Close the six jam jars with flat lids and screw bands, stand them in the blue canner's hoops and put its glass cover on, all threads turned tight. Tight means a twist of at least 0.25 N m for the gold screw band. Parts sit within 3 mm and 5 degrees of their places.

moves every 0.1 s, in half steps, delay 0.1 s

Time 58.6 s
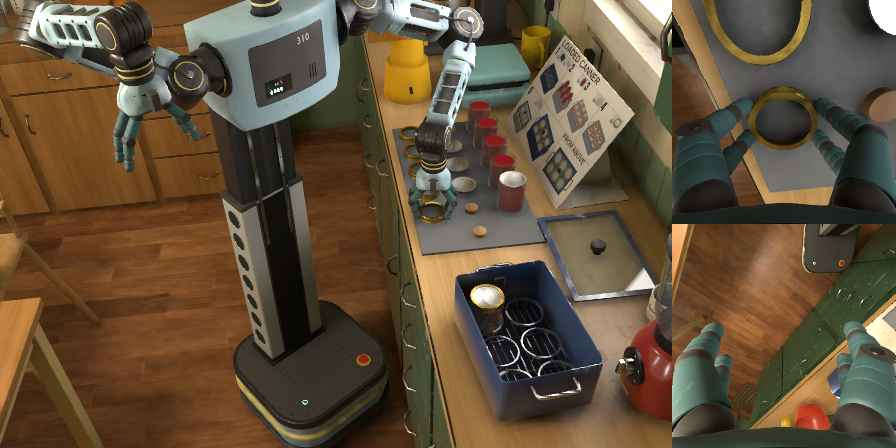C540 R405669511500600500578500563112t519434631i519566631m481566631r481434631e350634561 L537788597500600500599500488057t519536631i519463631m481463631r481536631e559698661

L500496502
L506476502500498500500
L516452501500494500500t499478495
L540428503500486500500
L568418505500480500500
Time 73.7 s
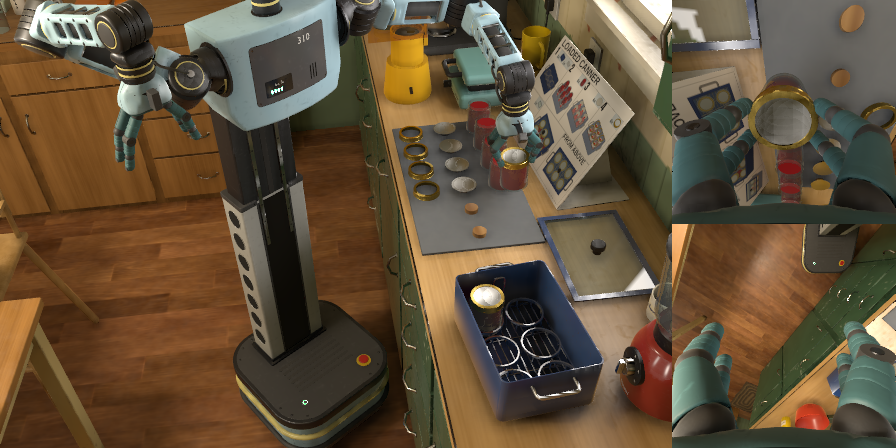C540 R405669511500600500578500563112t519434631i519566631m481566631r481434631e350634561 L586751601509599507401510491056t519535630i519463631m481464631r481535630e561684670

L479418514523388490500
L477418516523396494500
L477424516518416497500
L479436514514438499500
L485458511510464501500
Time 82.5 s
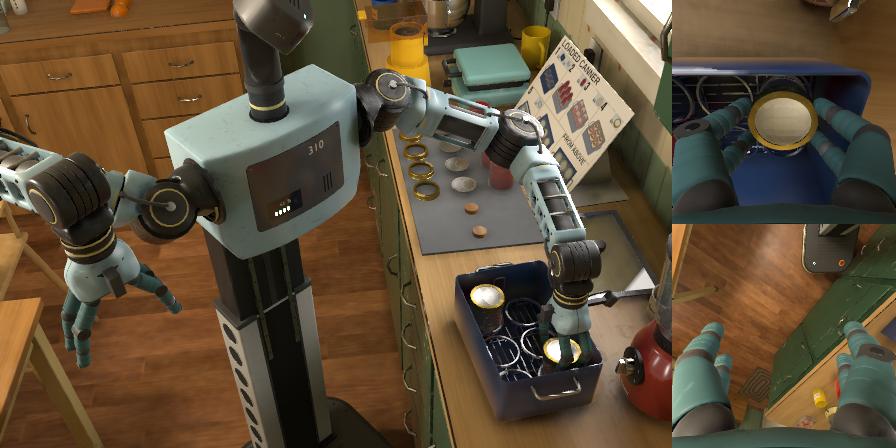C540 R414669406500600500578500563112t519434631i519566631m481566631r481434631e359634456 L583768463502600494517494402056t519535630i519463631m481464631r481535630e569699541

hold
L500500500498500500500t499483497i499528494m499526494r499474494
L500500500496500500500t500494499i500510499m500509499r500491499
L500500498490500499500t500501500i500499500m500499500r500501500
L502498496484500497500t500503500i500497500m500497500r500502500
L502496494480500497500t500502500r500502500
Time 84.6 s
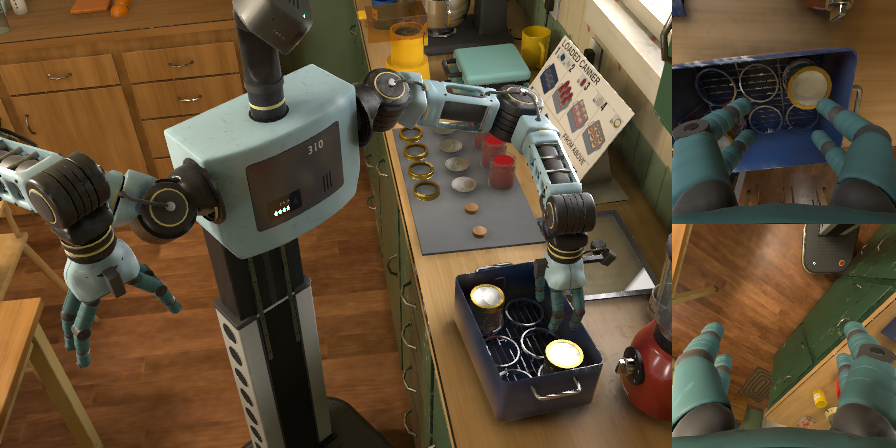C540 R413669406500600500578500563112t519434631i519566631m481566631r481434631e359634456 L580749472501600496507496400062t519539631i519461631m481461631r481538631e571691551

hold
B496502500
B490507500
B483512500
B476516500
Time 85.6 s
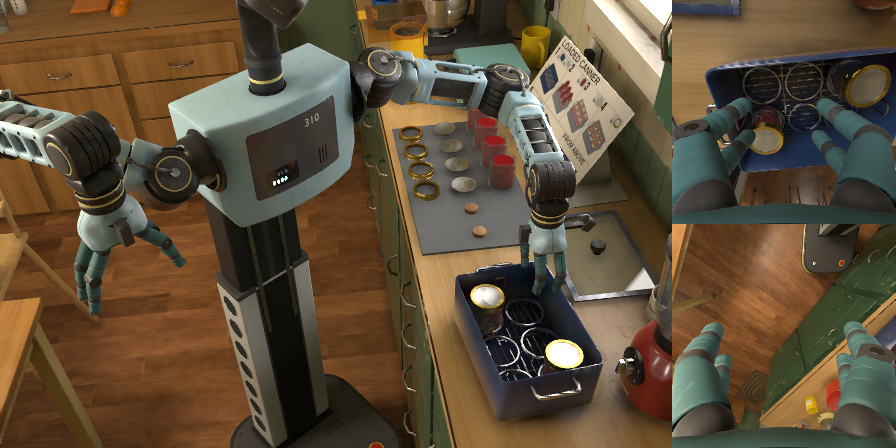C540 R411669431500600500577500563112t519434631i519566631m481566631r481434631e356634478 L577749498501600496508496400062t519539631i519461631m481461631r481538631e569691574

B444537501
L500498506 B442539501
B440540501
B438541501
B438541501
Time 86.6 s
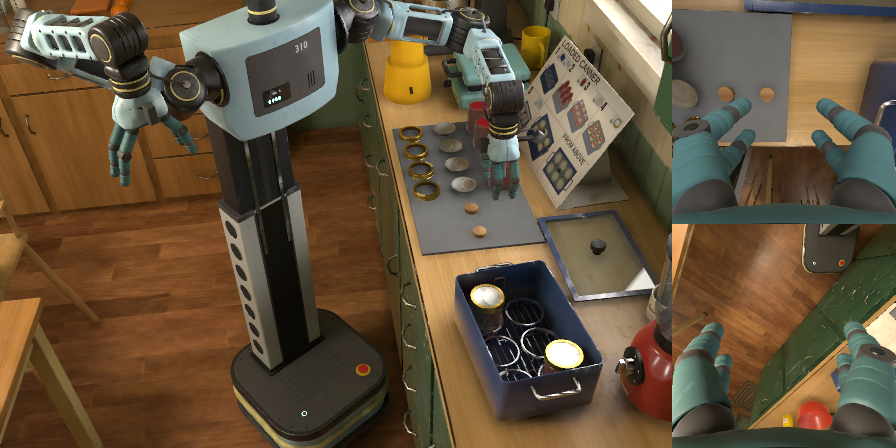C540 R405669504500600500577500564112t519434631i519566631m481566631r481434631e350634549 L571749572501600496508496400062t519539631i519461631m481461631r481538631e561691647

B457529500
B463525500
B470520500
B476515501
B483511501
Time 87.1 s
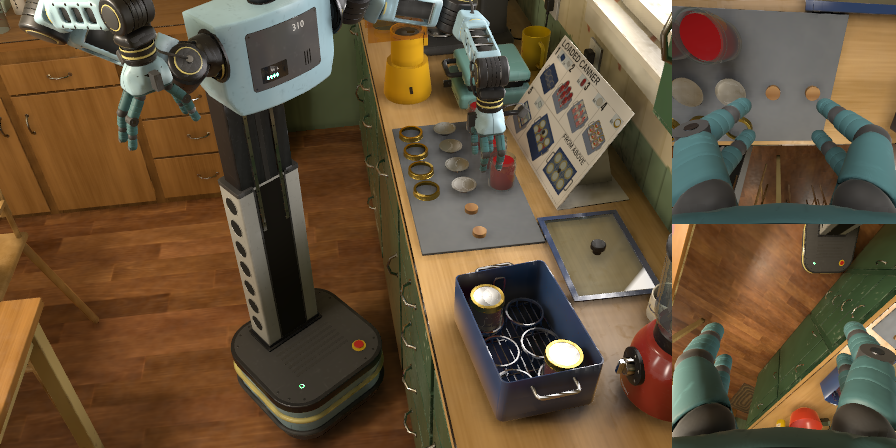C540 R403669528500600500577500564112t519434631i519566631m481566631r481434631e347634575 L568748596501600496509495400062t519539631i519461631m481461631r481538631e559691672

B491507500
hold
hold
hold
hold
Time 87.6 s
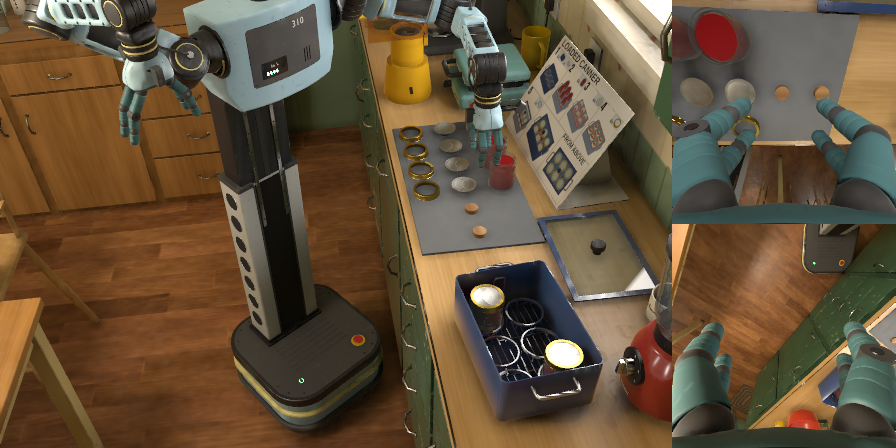C540 R402669531500600500577500564112t519434631i519566631m481566631r481434631e347634580 L568749600501600496509496400062t519539631i519461631m481461631r481538631e558691678

hold
hold
hold
hold
hold
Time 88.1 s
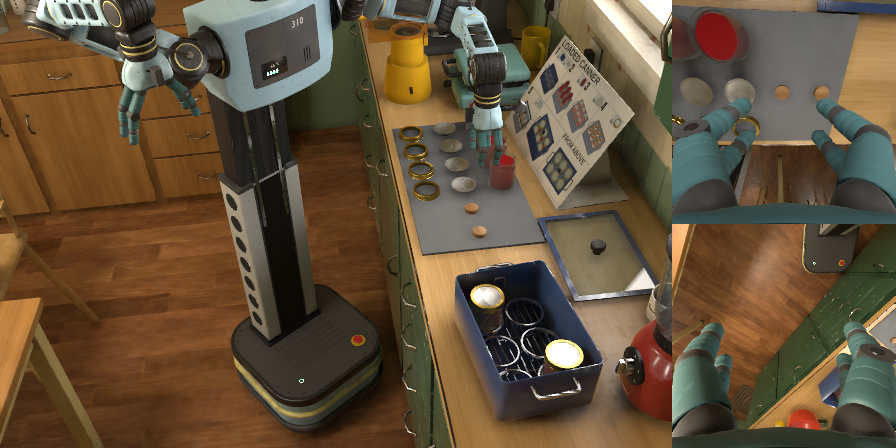C540 R402669531500600500577500564112t519434631i519566631m481566631r481434631e347634580 L568749600501600496509496400062t519539631i519461631m481461631r481538631e558691678

hold
hold
hold
L492520521
L487544539502502500500
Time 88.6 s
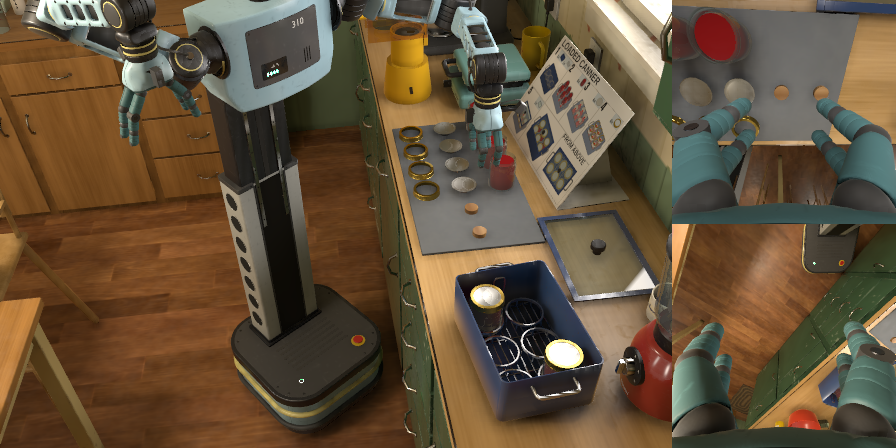C540 R402669531500600500577500564112t519434631i519566631m481566631r481434631e347634580 L568749600501600496509496400062t519539631i519461631m481461631r481538631e558691678

L478576564
L473594580504504500500
L470602588504504500500
L471598586506504503500
L476580570
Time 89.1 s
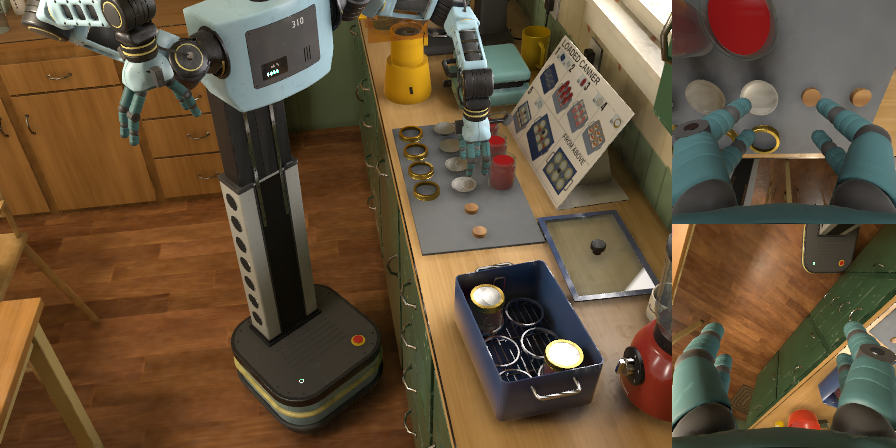C540 R402669531500600500577500564112t519434631i519566631m481566631r481434631e347634580 L563768616501600499506499400062t519539631i519461631m481461631r481538631e555692690

L481560553
L489534531
hold
hold
L498500502
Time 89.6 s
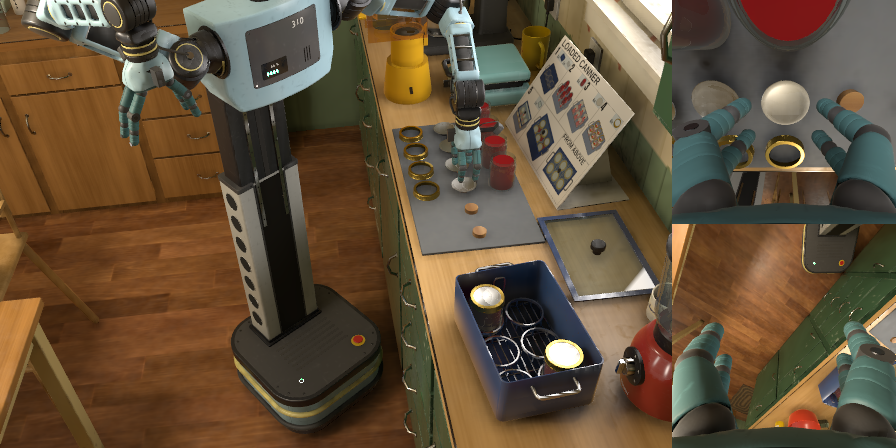C540 R402669531500600500577500564112t519434631i519566631m481566631r481434631e347634580 L561776622500600500506500400062t519539631i519461631m481461631r481538631e554692693

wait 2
L498516500500502500500t500505500i500495500m500495500r500506500
L498534498
L498548496
L498548496
L498540500
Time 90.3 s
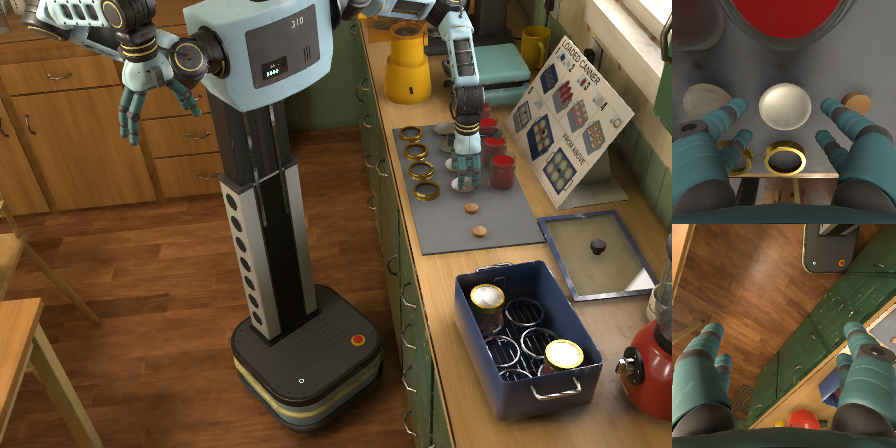C540 R402669531500600500577500564112t519434631i519566631m481566631r481434631e347634580 L560781622499600500505500400070t519543631i519457631m481457631r481543631e554695691

L498532502
L498520502
hold
hold
hold
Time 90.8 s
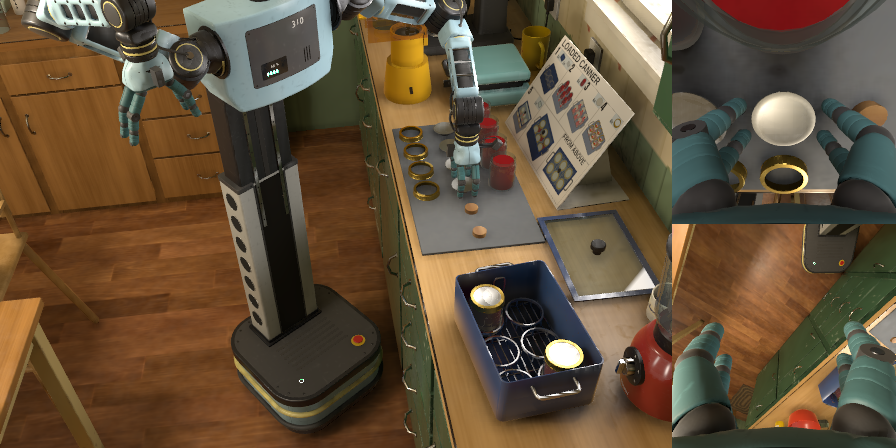C540 R402669531500600500577500564112t519434631i519566631m481566631r481434631e347634580 L560787622500600500505500400071t519544631i519456631m481457631r481544631e553698690

hold
Lt500488500i500512500m500512500r500487500
hold
Lt500488500i500512500m500512500r500488500
Lt500497500i500506500m500505500
L500498502t500498500i500505500m500505500r500496500
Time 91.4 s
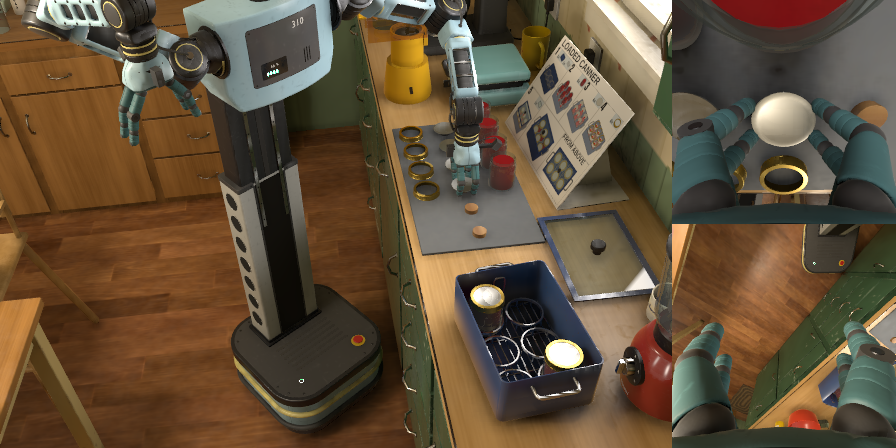C540 R402669531500600500577500564112t519434631i519566631m481566631r481434631e347634580 L560787621500600500505500400052t519534631i519466631m481465631r481534631e553698690

Lt500498499m500505499
L500484502
L498456502m500504499
L498418502500498500500
L500382502500494500500
L512376503500472500500
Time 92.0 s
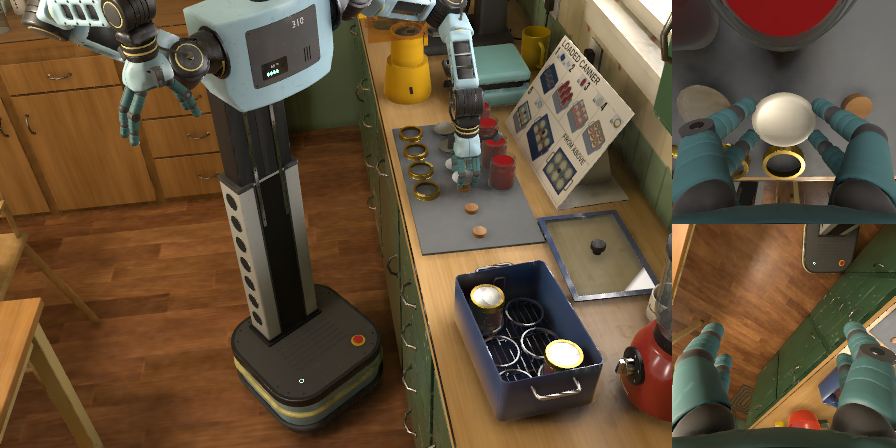C540 R402669531500600500577500564112t519434631i519566631m481566631r481434631e347634580 L560779621500600500505500400052t519534631i519466631m481466631r481534631e554695691

L538396503500434500500
L562434505502400502500
L578470507502382502500
L582494507500378502500
L580506507500382500500
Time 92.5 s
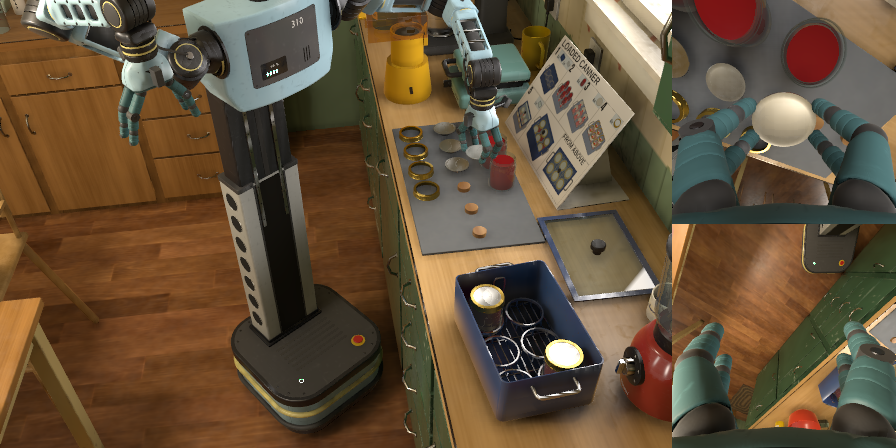C540 R402669531500600500577500564112t519434631i519566631m481566631r481434631e347634580 L573762622500600500566500425052t519534631i519466631m481466631r481534631e554689694

L574508506500398498500
L564508507500422498500e506504482
L546506506500450498500
L526502504500474498500
hold
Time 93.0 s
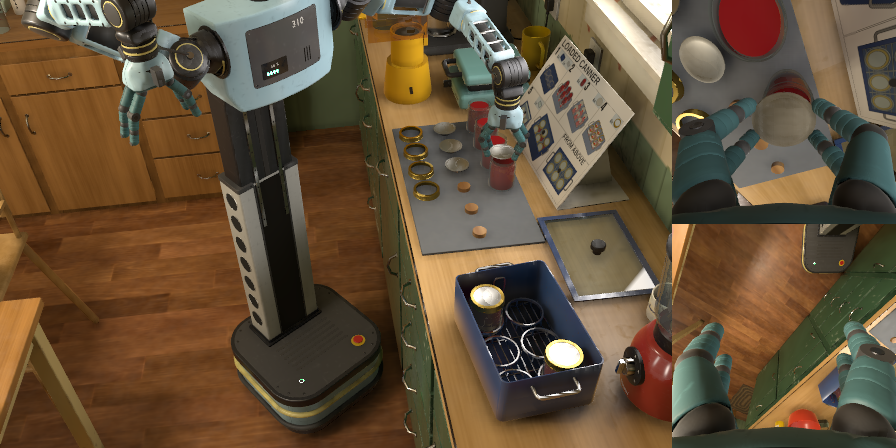C540 R402669531500600500577500564112t519434631i519566631m481566631r481434631e347634580 L585764623500600500595500469052t519534631i519466631m481466631r481534631e555690692

hold
L498500502
hold
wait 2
L498510500
L496522500
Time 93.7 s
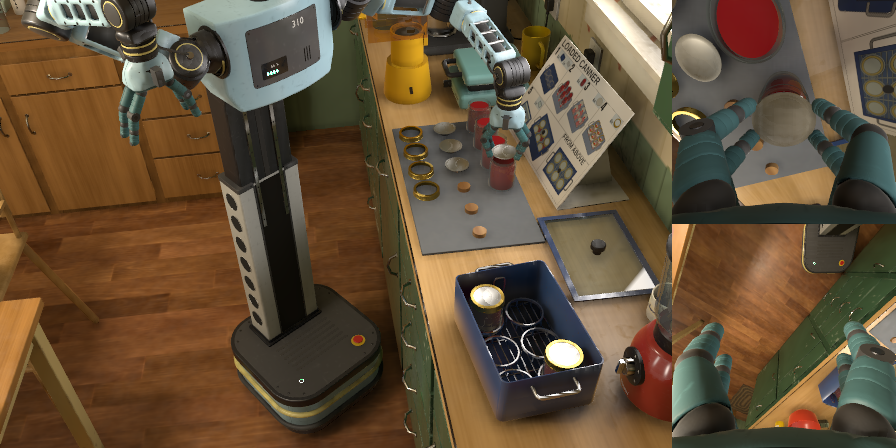C540 R402669531500600500577500564112t519434631i519566631m481566631r481434631e347634580 L586764623500600500596500471052t519534631i519466631m481466631r481534631e555690691

L496526500
L498520500
L498510500
hold
L498500502
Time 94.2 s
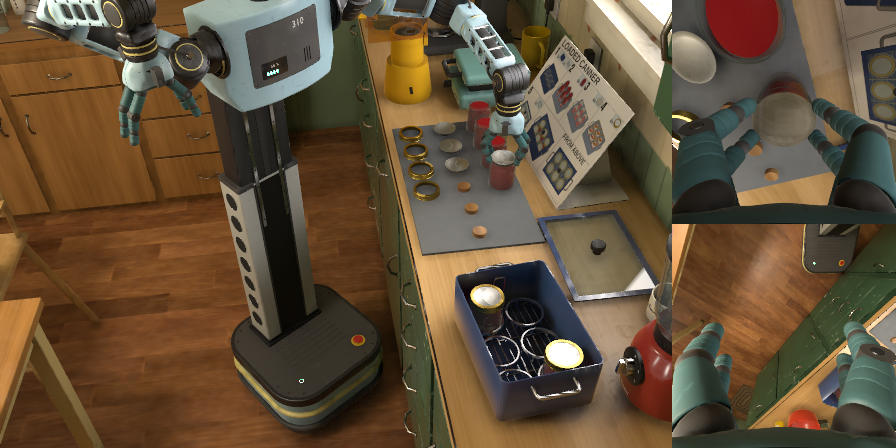C540 R402669531500600500577500564112t519434631i519566631m481566631r481434631e347634580 L585769623500600500596500471052t519534631i519466631m481466631r481534631e555692690

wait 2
Lt500499500i500502500m500502500r500498500
Lt500501500i500501500m500499500r500501500
Lt500502500i500498500m500498500r500502500
Lt500504500i500496500m500496500r500504500
Lt500510500i500489500m500490500r500511500
Lt500510500i500489500m500490500r500511500
Lr500508500
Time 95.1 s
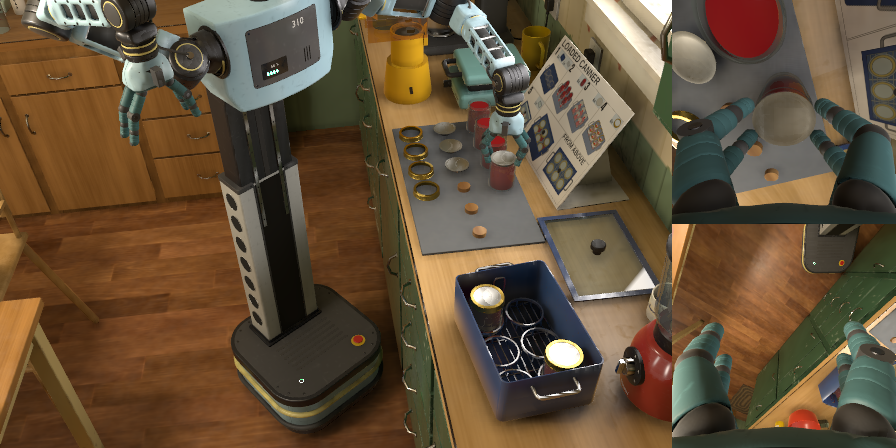C540 R402669531500600500577500564112t519434631i519566631m481566631r481434631e347634580 L585769623500600500596500471064t519541631i519460632m481460631r481540631e555692690

hold
Lm500498500
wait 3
L496484502
L490458501
L462444499
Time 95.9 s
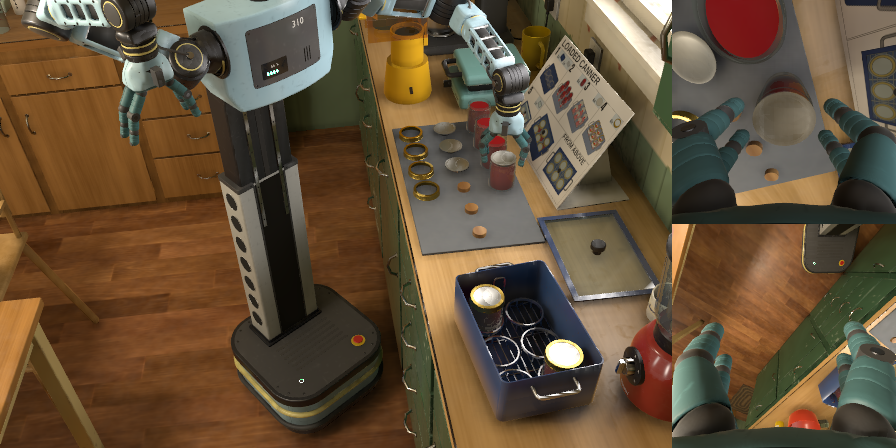C540 R402669531500600500577500564112t519434631i519566631m481566631r481434631e347634580 L585767623500600500596500471076t519546631i519454631m481454631r481546631e555691691

L416450497
L376472493500500502500
L352494493
L344514493
L342528493
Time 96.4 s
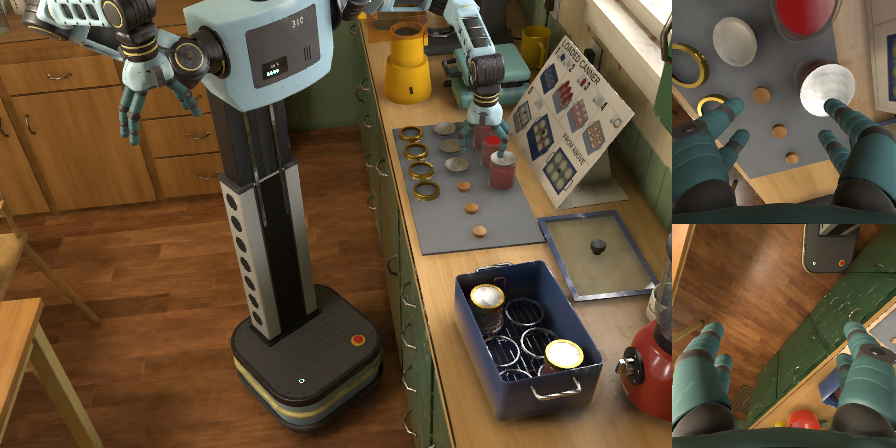C540 R402669531500600500577500564112t519434631i519566631m481566631r481434631e347634580 L568760622501600500596499471076t519546631i519454631m481454631r481546631e554687695

L352546493
L370564493
L402572496
L438570499
L470552501
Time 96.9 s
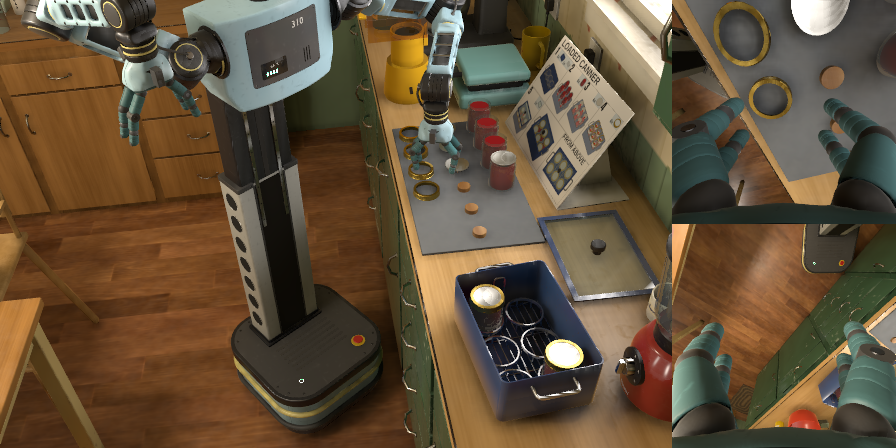C540 R402669531500600500577500564112t519434631i519566631m481566631r481434631e347634580 L539770620500600500596500471076t519546631i519454631m481454631r481546631e553695692

hold
L496510502
L498502502
hold
hold
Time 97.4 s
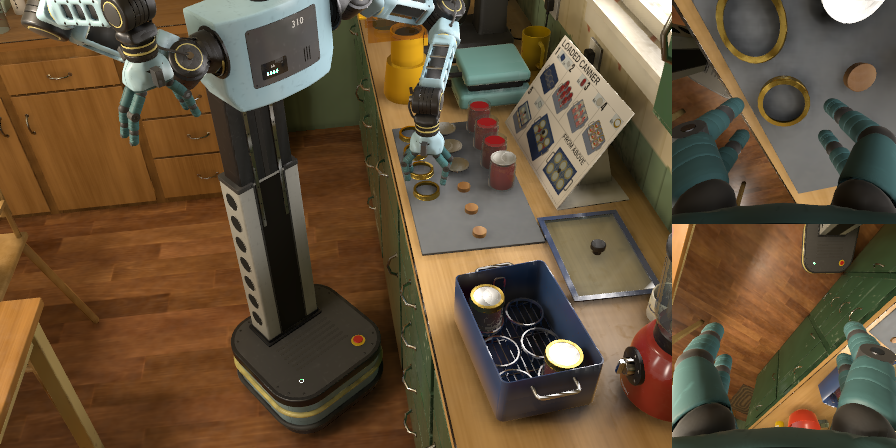C540 R402669531500600500577500564112t519434631i519566631m481566631r481434631e347634580 L535777620500600500596500471076t519546631i519454631m481454631r481546631e552699691

L500518502
L500534502
L500546502
L500546504
L500542502e499512490
L498534502
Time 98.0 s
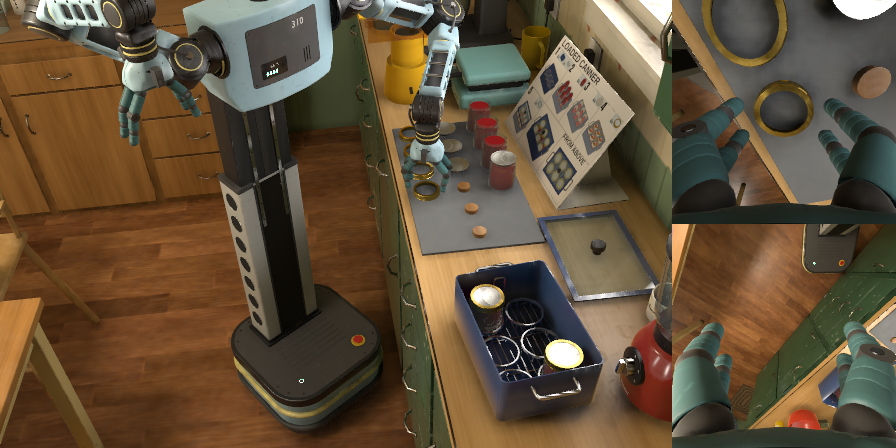C540 R402669531500600500577500564112t519434631i519566631m481566631r481434631e347634580 L536784620500600500596500471076t519546631i519454631m481454631r481546631e552701690

L498522502
hold
L500502502
hold
hold
hold
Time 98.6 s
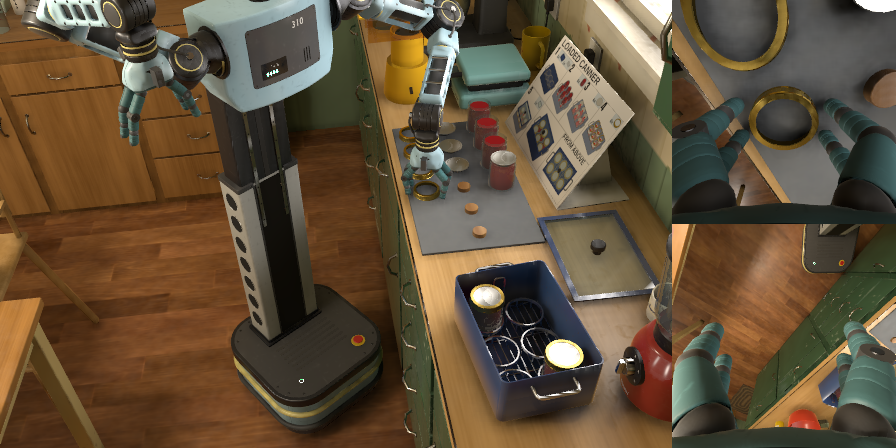C540 R402669531500600500577500564112t519434631i519566631m481566631r481434631e347634580 L536788620500600500596500471076t519546631i519454631m481454631r481546631e551703688

Lt500493500i500505500m500506500r500495500
Lt500487500i500511500m500512500r500489500
Lt500487500i500511500m500512500r500489500
Lt500493500i500511500m500512500r500489500
Li500505500m500506500r500495500
Lt500487498i500519497m500521497r500482497
Lt500477495i500532492m500534491r500468492
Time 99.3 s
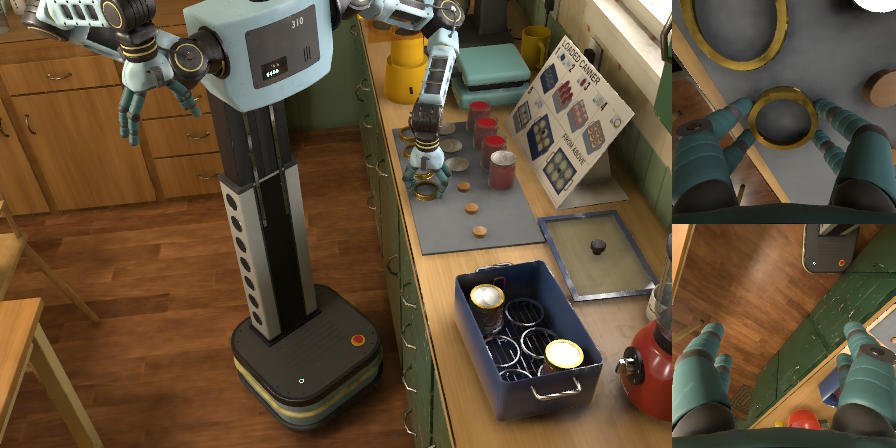C540 R402669531500600500577500564112t519434631i519566631m481566631r481434631e347634580 L536788620500600500596500471058t519536631i519462632m481462631r481537631e551703688

Lt500475493i500536489m500538488r500464489
L500494502
L504476502500496500500t499477494
L514452503500492500500
L540430505500482500500
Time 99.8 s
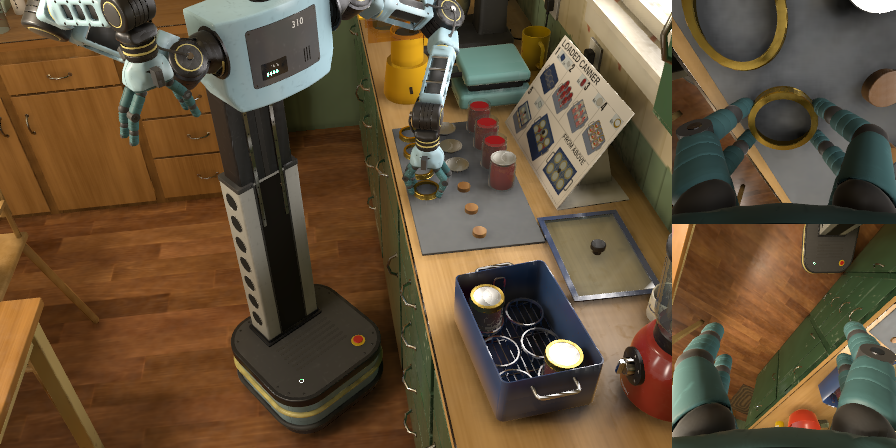C540 R402669531500600500577500564112t519434631i519566631m481566631r481434631e347634580 L536787620500600500596500471054t519534630i519463631m481464631r481535631e552702689

L568418508500472500500
L592416508500462500500
L608418509500456500500
L616424508500450500500
L620426508500448500500
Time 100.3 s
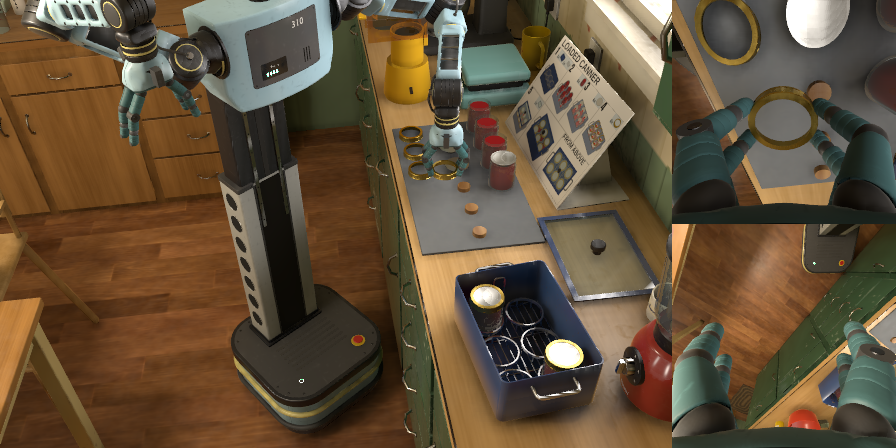C540 R402669531500600500577500564112t519434631i519566631m481566631r481434631e347634580 L550771621500600500600500492054t519534630i519463631m481464631r481535631e553693694

L622432508500448500500
L622440508500452500500
L616466510500458498500
L602494509500466498500
L572520508500476498500
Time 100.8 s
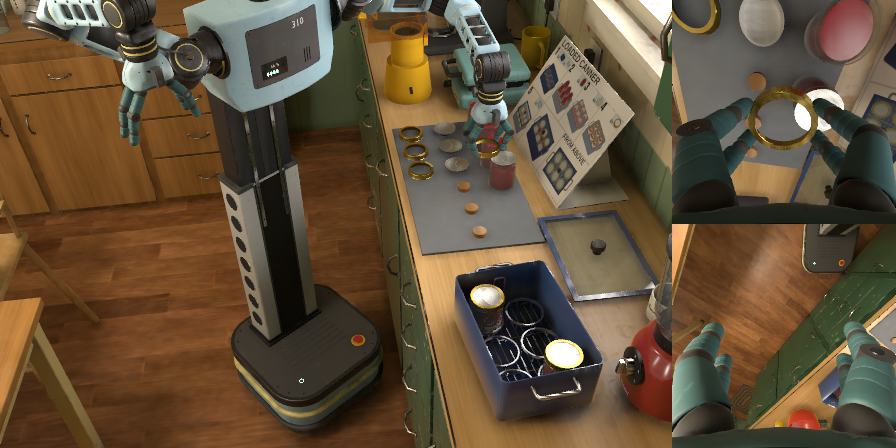C540 R402669531500600500577500564112t519434631i519566631m481566631r481434631e347634580 L576758623499600500596501528054t519534630i519463631m481464631r481535631e554688695

L540534503500484498500
L514528503
hold
L498504502
hold
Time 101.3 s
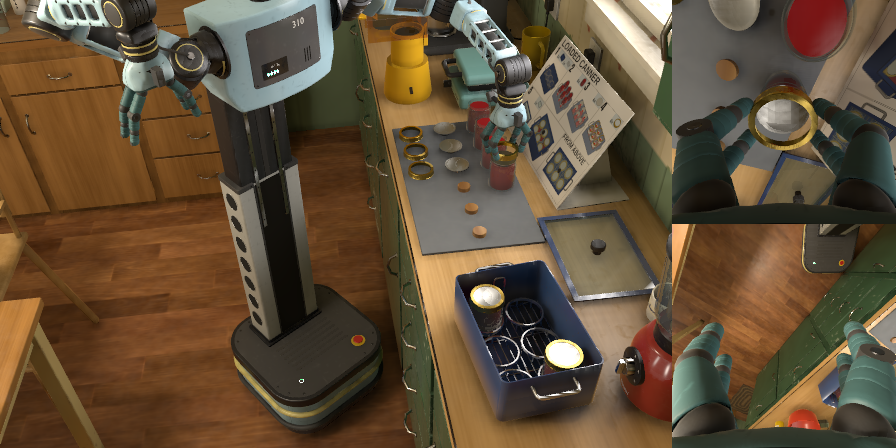C540 R402669531500600500577500564112t519434631i519566631m481566631r481434631e347634580 L586763623500600500592500539054t519534630i519463631m481464631r481535631e555691692

hold
hold
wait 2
L498504500
L498510500
L498516500
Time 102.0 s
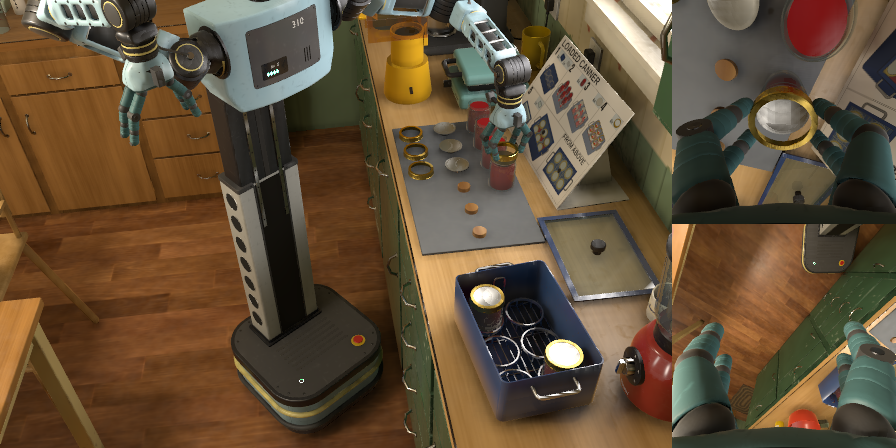C540 R402669531500600500577500564112t519434631i519566631m481566631r481434631e347634580 L586763623500600500592500539054t519534630i519463631m481464631r481535631e555691691

L498518502
L498520502
L498520502
L498516502
L498512502500506500500
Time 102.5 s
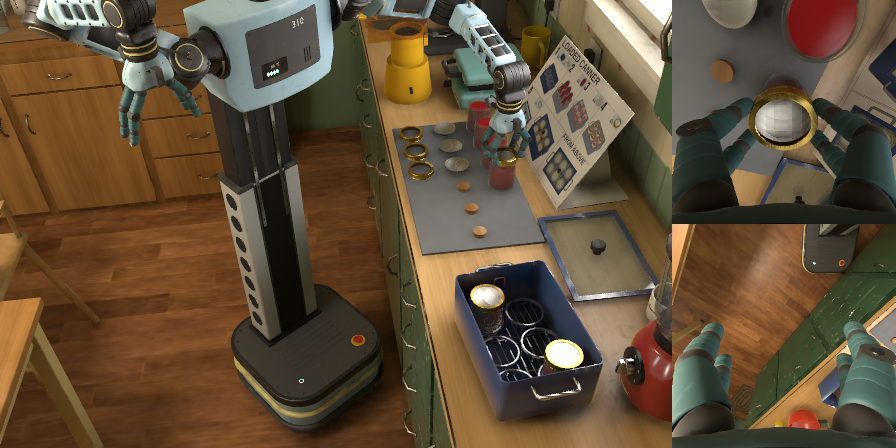C540 R402669531500600500577500564112t519434631i519566631m481566631r481434631e347634580 L586767623500600500592500539054t519534630i519463631m481464631r481535631e555692691

L498512502500542500500
L498510502500582500500
L500508502502614498500
L500508502502626498500
L500508502502630498500
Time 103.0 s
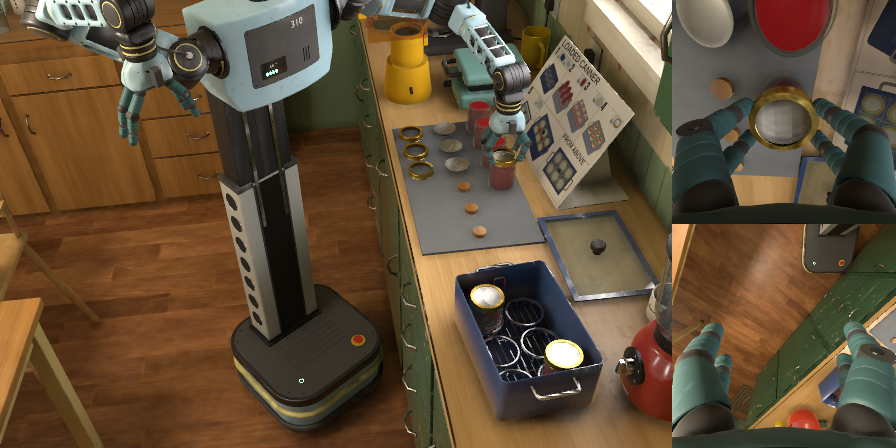C540 R402669531500600500577500564112t519434631i519566631m481566631r481434631e347634580 L585768623500600500600500494054t519534630i519464631m481464631r481535631e555692690

L500508502500630500500
L500508502500630500500
L500508502500630498500
L500508504500630498500
L500506504500630498500
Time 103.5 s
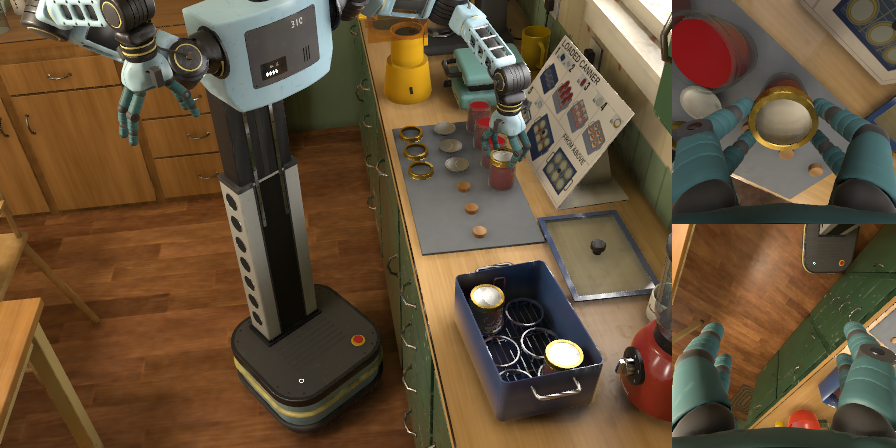C540 R402669531500600500577500564112t519434631i519566631m481566631r481434631e347634580 L585768623500600500561500421054t519534630i519464631m481464631r481535631e555692690

L500506504500628500500
L500508504500628500500
L500508504500630500500
L500508504498630500500
L500508504498630500500
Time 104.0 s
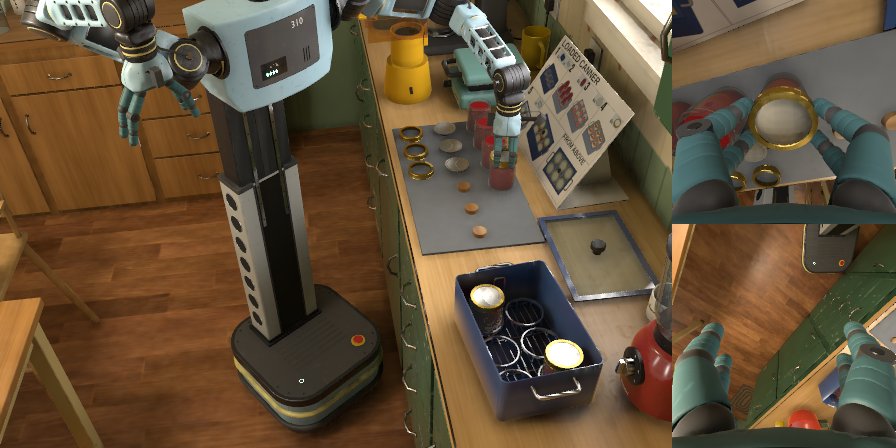C540 R402669531500600500577500564112t519434631i519566631m481566631r481434631e347634580 L585768623500600500472500404054t519534630i519464631m481464631r481535631e555692690

L500508504498630500500
L502506504500630500500
L502508502500630500500
L502508502500630500500
L502508502498630500500
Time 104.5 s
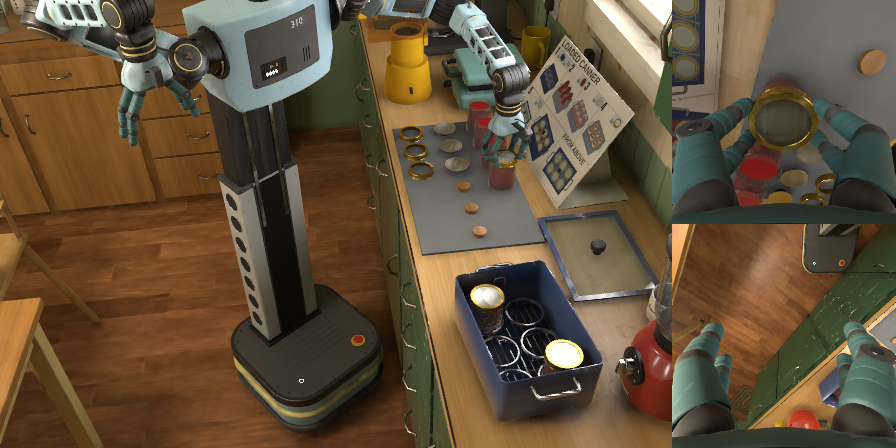C540 R402669531500600500577500564112t519434631i519566631m481566631r481434631e347634580 L585768623500600500406500467054t519534630i519464631m481464631r481535631e555692690

L502508504500630500500
L502508502500630500500
L502508502500630500500
L502506502500622502500
L502506502500588502500
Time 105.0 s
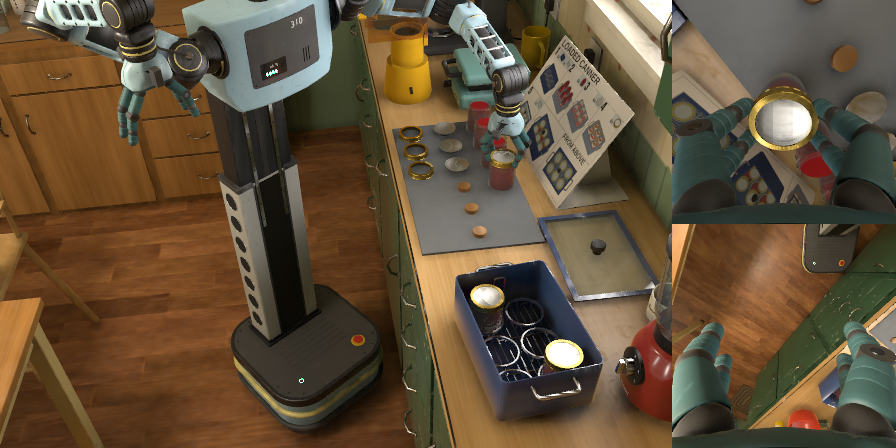C540 R402669531500600500577500564112t519434631i519566631m481566631r481434631e347634580 L585769623501600500418501557054t519534630i519464631m481464631r481535631e555691690

hold
L500506502500516500500
hold
hold
hold
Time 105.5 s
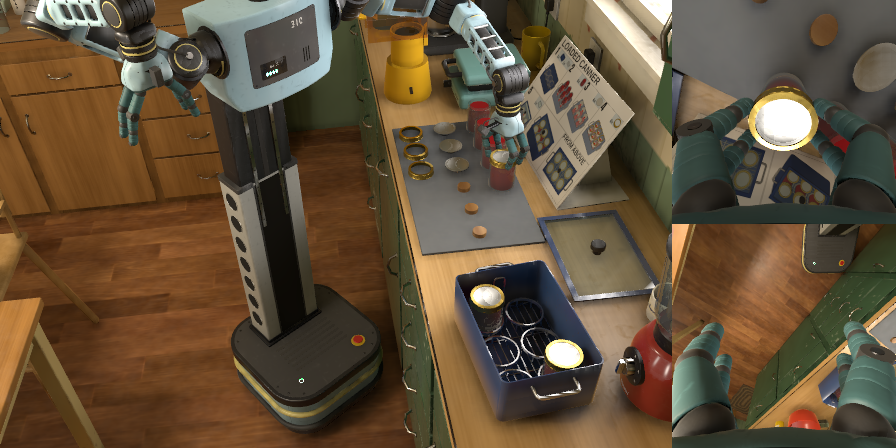C540 R402669531500600500577500564112t519434631i519566631m481566631r481434631e347634580 L585769623501600500446500584054t519534630i519464631m481464631r481535631e555691690

L500502502t500488498i501518497m501519496r501482497
L500500502t500499500i500499500m500499500r500499500
L500498502t500502500i500498500m500498500r500502500
L500498500500496500500t500504500i500496500m500496500r500504500
L500498500500468500500t500510500i500492500m500492500r500509500
L498500500498434500500t499511501i500491500m500491500r500510500
L496500502498396500500i500495500m500495500r500507500
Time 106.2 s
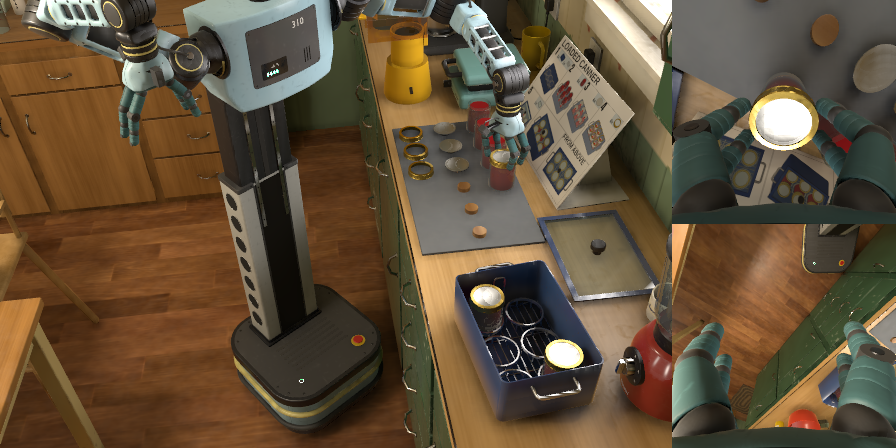C540 R402669531500600500577500564112t519434631i519566631m481566631r481434631e347634580 L586769623500600500442500581064t519539630i519459631m481460631r481539631e555691690

L496498502498374500500t499502501i500499500r500503500
L496498502500360500500t500499500
L498498502500356500500t500498500r500499500
L498498502500356500500
L500498502498356500500
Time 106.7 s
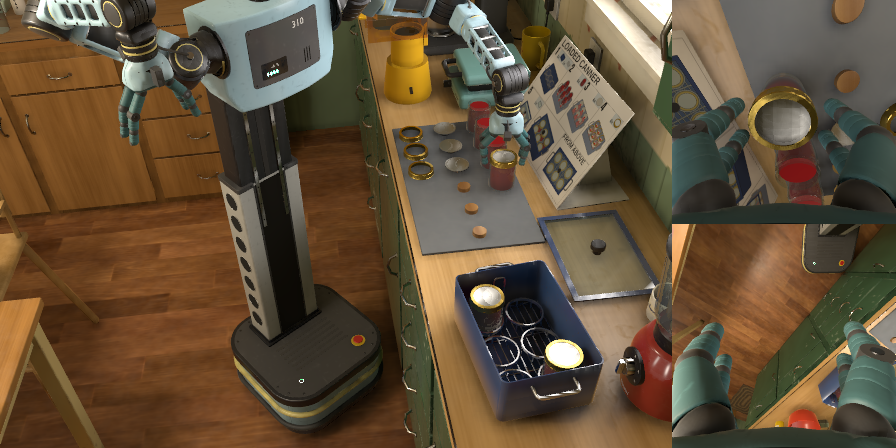C540 R402669531500600500577500564112t519434631i519566631m481566631r481434631e347634580 L585769623500600500400500496075t519546631i519455631m481454631r481546631e555692690

L500500502498356500500
L500500502498354500500
L498498502500354500500
L498498502500356502500
L498498502500356500500
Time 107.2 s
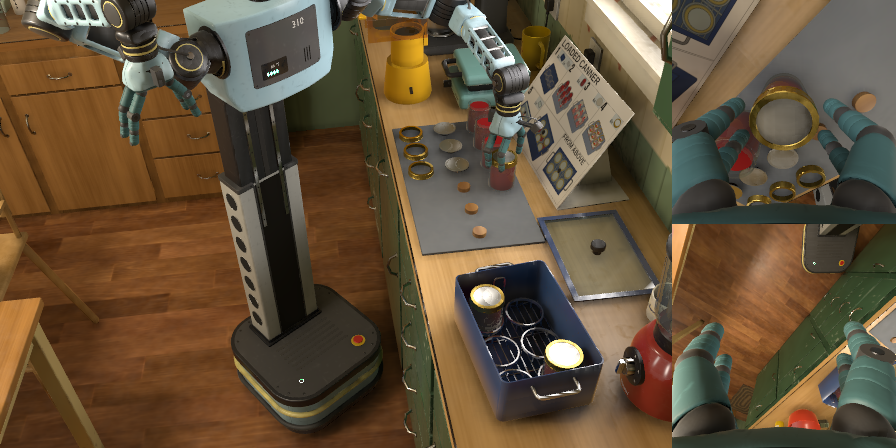C540 R402669531500600500577500564112t519434631i519566631m481566631r481434631e347634580 L585769623500600500446500416075t518545631i519455631m481454631r481545631e555693690

L498498500500356500500e500500498
L498500502500356500500
L498498500500354500500
L498500502500354500500
L498498502500354500500
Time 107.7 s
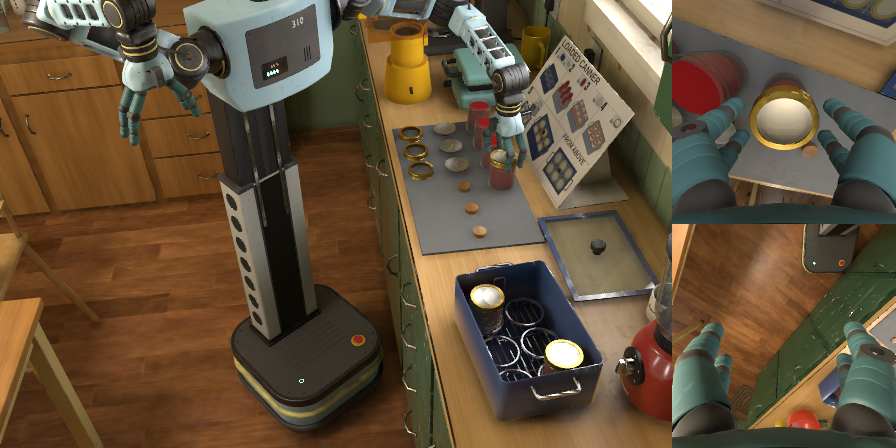C540 R402669531500600500577500564112t519434631i519566631m481566631r481434631e347634580 L585768623500600500547500412075t518545631i519455631m481454631r481545631e555693690

L498498502500356500500
L498498500500356500500
L500498500500356500500
L500500502500360500500
L498500502500380500500
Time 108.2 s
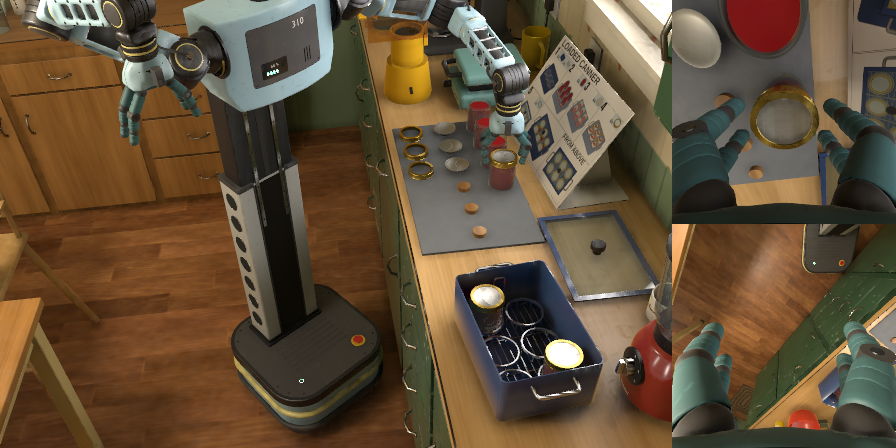C540 R402669531500600500577500564112t519434631i519566631m481566631r481434631e347634580 L585768623500600500600500499075t518545631i519455631m481454631r481545631e554694690

L498498502498406500500
L498498502498442500500
hold
hold
hold
